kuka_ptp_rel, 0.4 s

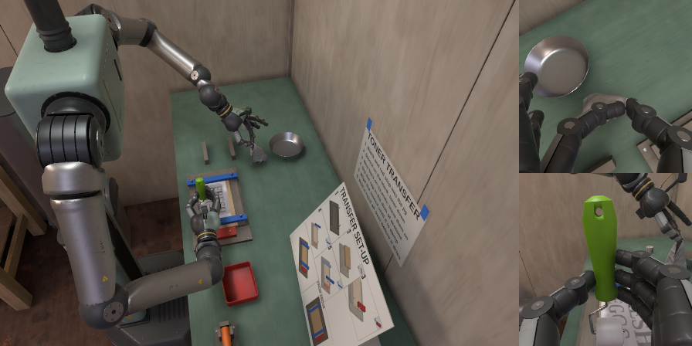R joints -7 40 -32 94 -55 40 87, 290 -43 151, 2 100 5, 100 -2 0, 15, tips 0 -18 144, 23 16 146, 0 15 146, -23 16 146. L joints 25 61 -61 119 -22 -41 154, 503 197 137, 58 -26 -77, -54 -83 -13, 0, tips 0 28 144, 23 -77 145, 0 14 139, -23 -77 145. Torso joints 907. Base. Camera 343 -834 1108, 11 66 -74, 98 -20 -2

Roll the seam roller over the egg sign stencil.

R: PTP_REL {A1 1.35, A2 -1.48, A3 -1.87, A4 -2.78, A5 -0.09, A6 0.04, A7 -1.70}
R: GRIP(0.8)
L: PTP_REL {A1 -1.55, A2 -11.62, A3 -5.31, A4 -10.98, A5 11.11, A6 -3.65, A7 -8.23}
L: SET_thumb({thumb_x 0.0, thumb_y -8.8, thumb_z -3.9})
L: SET_middle({middle_x 0.0, middle_y 9.8, middle_z -11.5})
